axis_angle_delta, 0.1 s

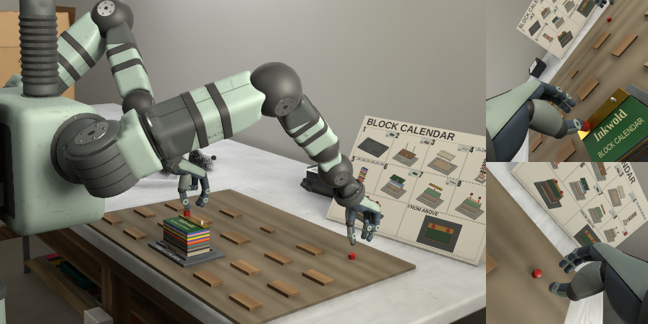R 653 -262 66, 6 0 -100, 100 -1 6, 28, tips 13 19 105, 20 59 105, 5 60 106, -8 34 55. L 409 24 108, 6 0 -100, -100 1 -6, 21, tips 13 -22 104, 20 -56 105, 5 -56 105, -8 -34 55. Base. Camera -388 -1130 566, 61 75 -25, 78 -62 4

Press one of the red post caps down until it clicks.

right position: 0.0 0.0 0.0; thumb: 0.0 0.0 0.0; index: 0.0 0.0 0.0; middle: 0.0 0.1 0.0; ring: 0.0 0.0 -0.1
left position: 0.0 0.1 -0.4; gripper: 2.1; thumb: 0.0 0.0 0.1; index: 0.0 0.0 0.0; middle: 0.0 0.0 0.0; ring: 0.0 0.0 0.0
base: 0.0 0.0 0.0
